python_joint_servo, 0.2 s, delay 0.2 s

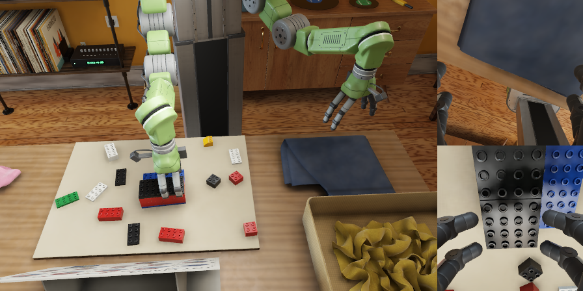R joints 7 -8 54 64 126 143 -55, 497 -239 76, -1 3 -100, -99 12 1, 62, tips 18 -38 139, 18 40 140, -18 40 140, -18 -39 140. L joints 21 -29 84 60 116 152 -163, 427 327 143, 0 0 -100, 20 -98 0, 126, tips 18 74 147, 18 -74 147, -18 -74 147, -18 74 147. Torso joints 731. Base. Camera 1120 -236 824, -69 15 -71, 23 97 -2
right.servo_j([0.119, -0.141, 0.938, 1.120, 2.191, 2.499, -0.968])
right.gripper.move(0.062)
right.move_thumb(0.018, -0.038, 0.139)
right.move_index(0.018, 0.040, 0.140)
right.move_middle(-0.018, 0.040, 0.140)
right.move_ring(-0.018, -0.039, 0.140)
left.servo_j([0.361, -0.506, 1.459, 1.043, 2.033, 2.659, -2.837])
left.gripper.move(0.126)
left.move_thumb(0.018, 0.074, 0.147)
left.move_index(0.018, -0.074, 0.147)
left.move_middle(-0.018, -0.074, 0.147)
left.move_ring(-0.018, 0.074, 0.147)
torso.move(0.731)
base.move(0.000, 0.000, 0.000)

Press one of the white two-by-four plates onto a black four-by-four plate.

right.servo_j([0.118, -0.156, 1.006, 1.095, 2.140, 2.564, -1.018])
right.move_thumb(0.018, -0.039, 0.140)
right.move_index(0.018, 0.040, 0.141)
right.move_middle(-0.018, 0.039, 0.140)
left.servo_j([0.361, -0.506, 1.458, 1.044, 2.033, 2.658, -2.837])
